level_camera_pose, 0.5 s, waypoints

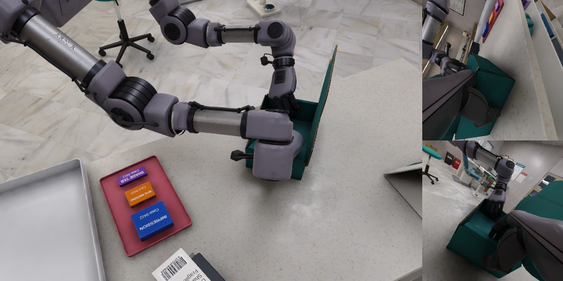R 127 660 514, 8 97 21, 37 -23 90, 41, tips 15 20 124, 23 75 125, 5 77 125, -13 74 122, -34 74 109. L 191 708 713, 40 87 -30, 52 6 86, 3, tips 15 -34 124, 21 -53 125, 5 -51 125, -11 -49 121, -28 -49 109. Base. Camera 1487, -5 75 66, 100 6 0
R532665379508597521537477590041t500500500i500500500m500500500r500500500l500500500 L548677428540587470552506586003t500500500i500500500m500500500r500500500l500500500 B500500500

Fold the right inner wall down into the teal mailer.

R531669378505599512537487592029t500508499i500495500m500497499r501496500l501494500 L548678429540587470552506585000t502470487i499511495m500511493r501506497l500502499
